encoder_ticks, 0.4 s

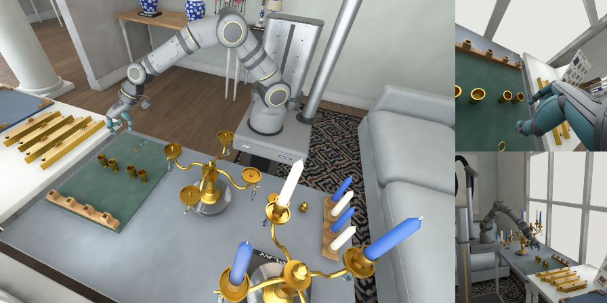R joints 61 34 -3 90 33 24 -44, 346 -468 153, 0 0 -100, 71 -70 0, 24, tips 13 14 104, 13 65 105, 5 37 62. Torso joints 526. Base. Camera 791 60 656, -69 -20 -70, -34 94 7
2738,2432,2008,3070,2418,2324,1544,24,13,14,104,13,65,105,5,37,62,526,0,0,2048

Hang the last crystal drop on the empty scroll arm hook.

2666,2454,1892,3156,2429,2193,1716,25,13,14,104,13,65,105,5,37,62,526,0,0,2048
